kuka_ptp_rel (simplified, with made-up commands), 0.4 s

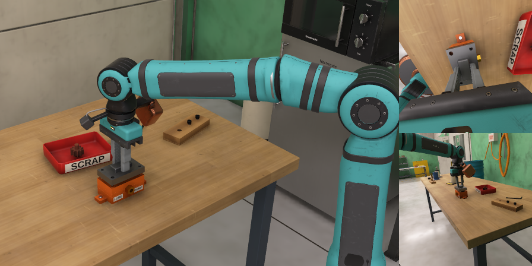R joints -5 -1 102 0 78 117, 648 54 85, 0 0 -100, 93 -37 0, 24. Camera 3 1091 850, 34 -81 -48, -90 -42 6

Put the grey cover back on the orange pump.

PTP_REL {A1 0.00, A2 0.11, A3 0.87, A4 0.00, A5 -0.98, A6 0.00}
GRIP(0.1)
